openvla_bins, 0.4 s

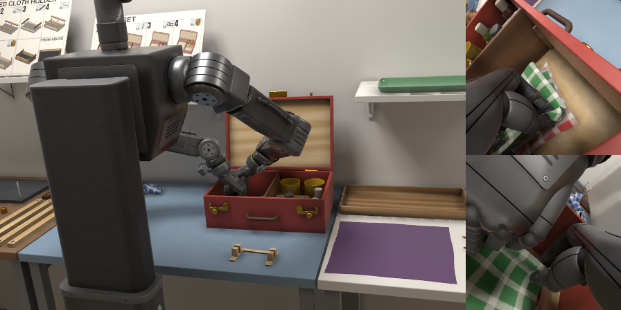R 17 138 1699, -2 95 32, -96 -10 26, 0, tips 12 28 105, 17 41 105, 7 41 105, -8 36 47, -18 35 43. L 2 165 1617, -8 94 34, -96 -17 24, 0, tips 10 -30 105, 18 -42 105, 2 -43 105, -9 -36 47, -18 -35 43. Base. Camera 1468, -8 -95 -29

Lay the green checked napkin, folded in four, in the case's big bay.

128 129 128 128 128 128 0 128 128 128 128 128 128 128 128 128 128 128 128 128 128 128 128 128 128 128 128 128 0 128 128 128 128 128 128 128 128 128 128 128 128 128 128 128 128 128 128
